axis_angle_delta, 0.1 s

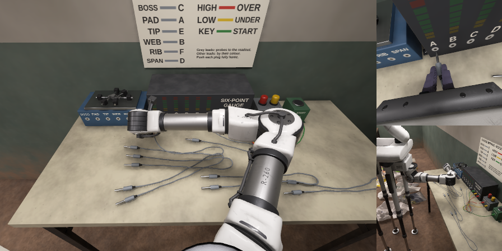R 700 336 855, 64 22 -74, 35 -94 2, 12. Base. Head 20 44. Camera 248 28 1365, 68 24 -69, 34 -94 0

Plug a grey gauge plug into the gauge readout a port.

position: 0.5 0.4 -0.1; rotation: -0.34 0.94 0.00 1.0; gripper: 0.0
base: 0.0 0.0 0.0
